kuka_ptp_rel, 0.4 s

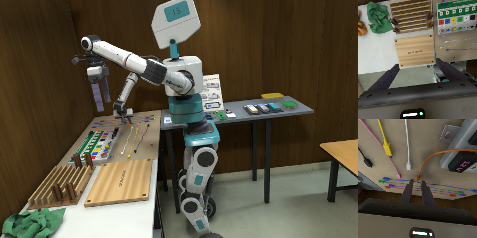R joints 92 26 -128 89 73 -94 -22, 464 -345 838, -1 -70 -71, 100 -1 0, 27. L joints 137 61 -108 91 -67 113 -149, 410 379 1189, 0 0 -100, 0 -100 0, 128. Torso joints 382. Base. Camera 100 1493 1481, -1 -94 -34, -99 5 -10

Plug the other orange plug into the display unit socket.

R: PTP_REL {A1 -3.28, A2 -0.57, A3 -0.12, A4 -2.91, A5 -2.02, A6 1.79, A7 -0.53}
R: GRIP(6.8)
L: PTP_REL {A1 -0.15, A2 0.03, A3 -0.07, A4 0.16, A5 -0.06, A6 -0.21, A7 0.07}
SET_torso({t1 1.6})
